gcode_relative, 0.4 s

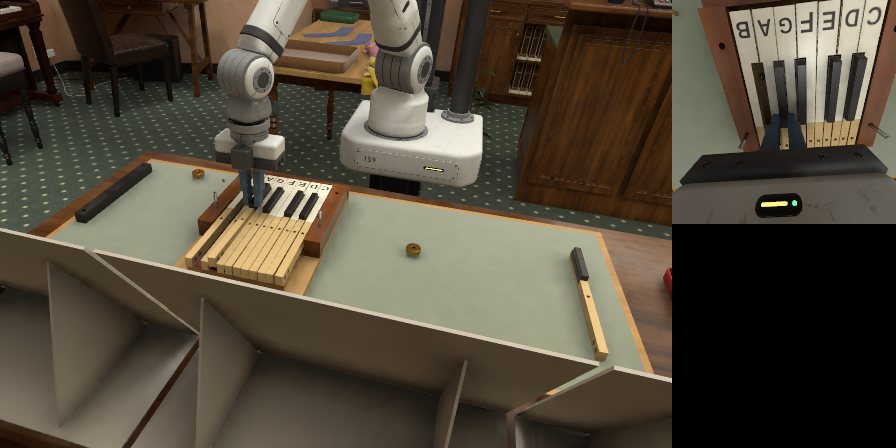R 531 -194 78, 2 1 -100, -1 100 1, 10. Base. Camera 1230 125 529, -81 -19 -55, -25 97 4

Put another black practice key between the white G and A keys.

G91 G1 X0.4 Y0.0 Z-5.0 A-0.1 B0.8 C0.0 S0.1
